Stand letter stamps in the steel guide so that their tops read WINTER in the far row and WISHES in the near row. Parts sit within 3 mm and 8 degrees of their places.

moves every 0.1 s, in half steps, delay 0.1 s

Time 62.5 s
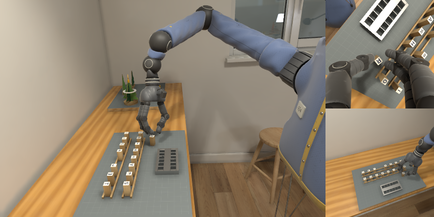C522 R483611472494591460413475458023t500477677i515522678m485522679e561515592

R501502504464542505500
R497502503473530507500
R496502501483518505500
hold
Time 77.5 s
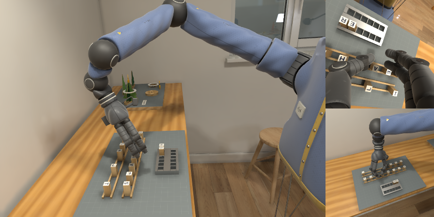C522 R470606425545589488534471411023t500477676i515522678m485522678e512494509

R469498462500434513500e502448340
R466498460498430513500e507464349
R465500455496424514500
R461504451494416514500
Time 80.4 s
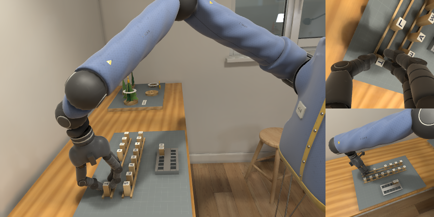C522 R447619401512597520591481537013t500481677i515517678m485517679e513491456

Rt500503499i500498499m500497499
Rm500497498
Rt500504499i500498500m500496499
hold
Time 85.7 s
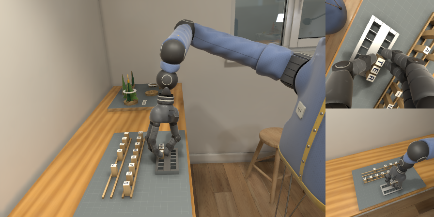C522 R491619442488597478411480460013t500481677i515514677m485518679e526523564

hold
Ri500504500m500503499
R502494499m500501499
R502482499i500502500
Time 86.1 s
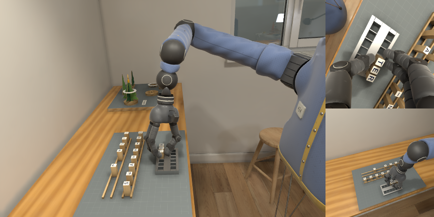C522 R491619442488597478411480460020t500478677i515519677m485521678e526523564

R502464499t500499500i500503501m500501500
R496438508496500501500
R487422519490500501500e546474540
R468440546481500500500i500501500e570498576
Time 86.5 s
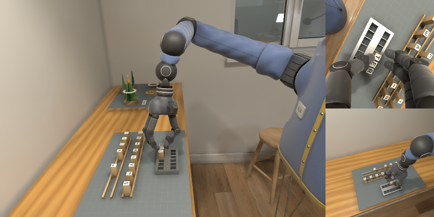C522 R490607444487596475411478461022t500477677i515521678m485522678e532518568

R450468568470500499500e585546601
R439492585462500499500e595582613
R434504588460500500500
R438518583463500501500
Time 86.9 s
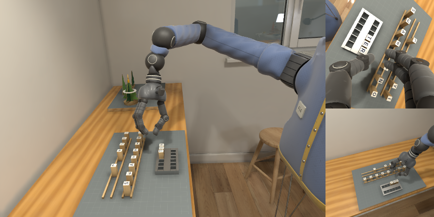C522 R477604460488587452411470467023t500477677i515522678m485522678e550531590

R445532572467500502500
R465536547478500503500
R485532519490500501500
R497518503
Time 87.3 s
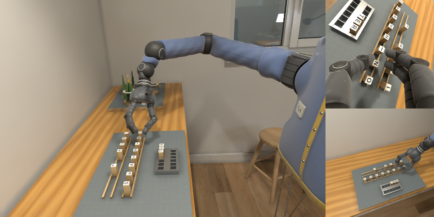C522 R468611471488577438411464472023t500477677i515522678m485522678e559544599

hold
hold
R503498497
hold
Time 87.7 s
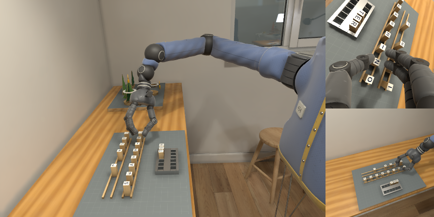C522 R468612471488577438411464473023t500477677i515522678m485522678e560544599

hold
hold
R501496496e503496503
hold
hold
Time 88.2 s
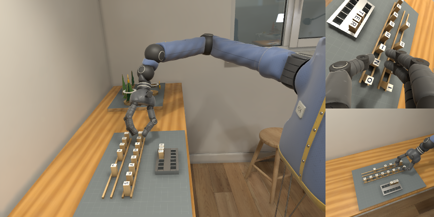C522 R468612471488577438411464473023t500477677i515522678m485522678e559543599

hold
R502508499500502500500
R502520499
R502524499
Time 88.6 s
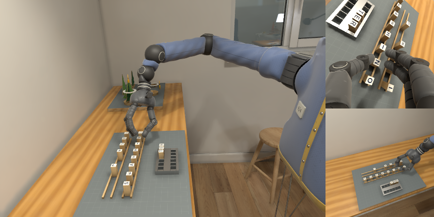C522 R468614471488577438411464473023t500477677i515522678m485522678e560544599

R501522497t500501500m500499500
R503516497t500504499i500497499m500497499
R503510497t500502500i500497500m500497500
R502504499t500503499i500497499m500497499
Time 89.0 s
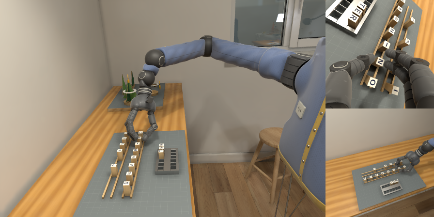C522 R468619471488577438411464473018t500479676i515520678m485520678e559547599

Rt500500501i500499500m500499500
Rt500500501
R501496497t500503500i500497500m500497500
Rt500505499i500496500m500496500
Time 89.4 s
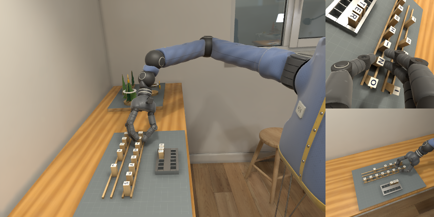C522 R468619471487577438411464473016t500480677i515519678m485519678e559547599

Rm500496500
Rt500501499i500501500m500499500
Rt500503499i500500499m500497499
hold
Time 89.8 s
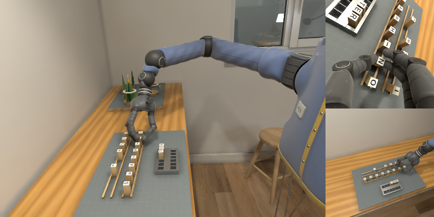C522 R468619471487577438411464473013t500482677i515516678m485517678e559547599

Rt500504499i500499500
hold
Rt500503499
Ri500499500
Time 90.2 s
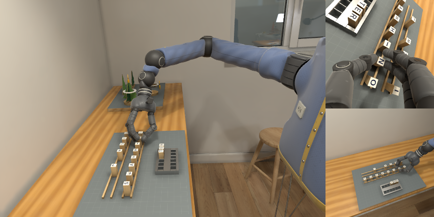C522 R468619471487577438411464473011t500483676i515516677m485518678e559547599

Rm500496498
hold
hold
hold
R502496499
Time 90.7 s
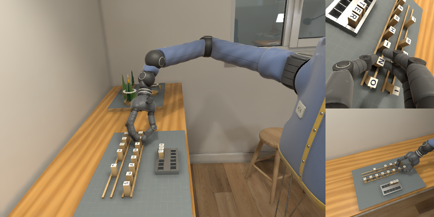C522 R468619471487577438411464473011t500483676i515515677m485517678e559547599

hold
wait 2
R501478497
R505454496e504482499
R514424483e504472499
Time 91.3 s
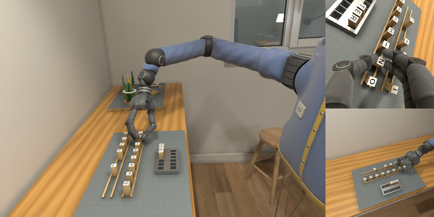C522 R468614471487577438411464473011t500483676i515515677m485517678e560545599

R526406462e498464492
R545420431e488468487
R562446405e477476482
R570480392500498500500e468488479
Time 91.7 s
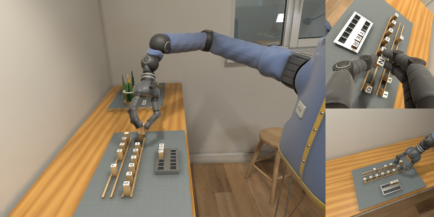C522 R477598458487577438411464474011t500483676i515515677m485517678e557537596

R570504392499498503500e462496474
R561538407e461514475
R547560429e464528480
R525564461e478534490
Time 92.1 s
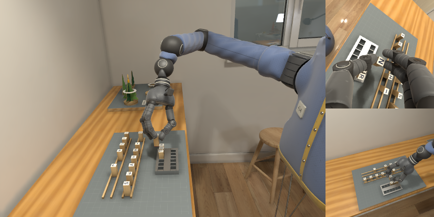C522 R490605438487577438411463473011t500483676i515515677m485517678e548538590

R511550488
R504528499
R502510499
hold
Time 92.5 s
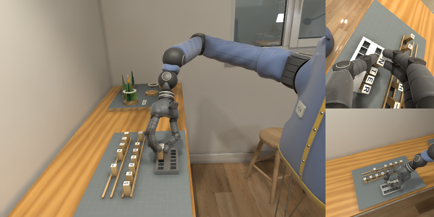C522 R491612437487577437411463473011t500483676i515515677m485517678e546542589

hold
hold
R501502502502498499500
R499506504502494499500
R501508502
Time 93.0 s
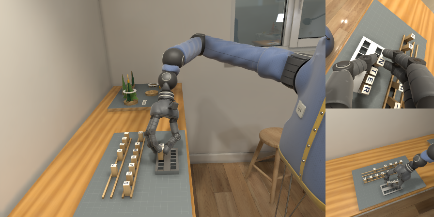C522 R491613437488577438411463472011t500483676i515515677m485517678e546542589

R502510499
R502514499
R501516497
R501514497
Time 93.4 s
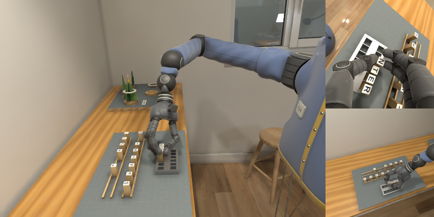C522 R491616438489577438412463470011t500483676i515515677m485517678e546544589

R501508497
R502504499
hold
hold
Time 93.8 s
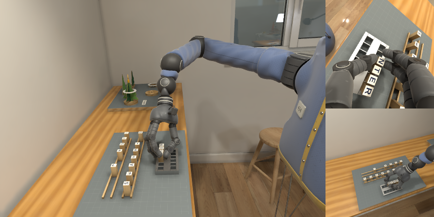C522 R491619438489577438412463470011t500483676i515515677m485517678e546545590

R501496497
Rt500502499m500497499
R501498497t500501500m500499500
Rt500499500i500501500m500501500
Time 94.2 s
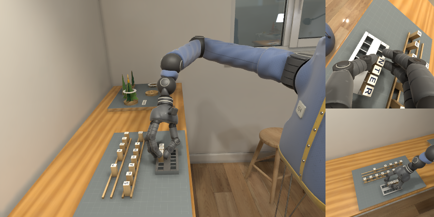C522 R491618438489577438412463470011t500483676i515515677m485517678e546545590

R501500497t500498500i500503500m500502500
Rt500497500m500503500
Ri500503500
hold
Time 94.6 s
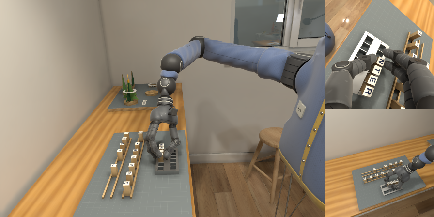C522 R491619438489577438412463470016t500481677i515517677m485520678e546545589

Rt500498500i500502500m500500499
Ri500502501m500499500
R502486499m500500501
R502466499m500500501e510480505
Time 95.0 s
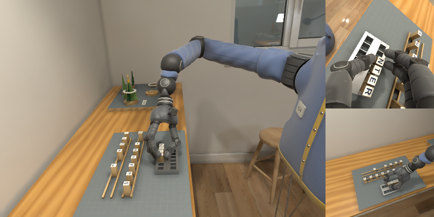C522 R491619438489577438412463470019t500479677i515520678m485520678e546545590

R488448516t500498500i500502500m500502500
R464440545499500498500
R440452576497502499500
R423478596e543504530
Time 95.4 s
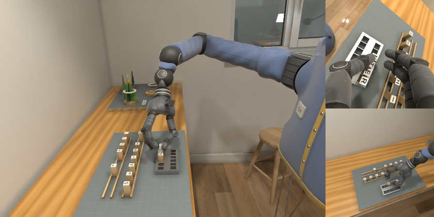C522 R485608445489577437411464471022t500477677i515522678m485522678e552541593

R416496604e535504525
R414502605500502500500e528508521
R417506602498502501500e519512513
R418510599498502501500e511510509
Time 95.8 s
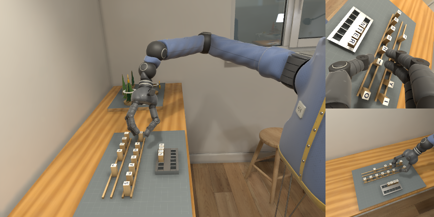C522 R467607467489576436411464472023t500477677i515522678m485522678e558542597

R432514584
R457520556
R479516528
R494506508
